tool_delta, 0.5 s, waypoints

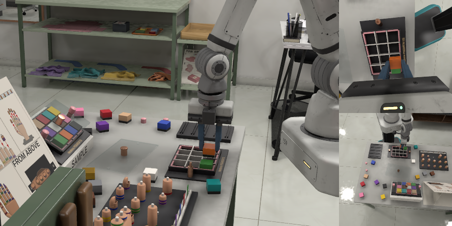R 120 552 1376, 2 100 8, 98 -1 -20, 30. Camera 606, 1 32 95, 100 -3 0

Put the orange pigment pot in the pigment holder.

R497499515501500499470
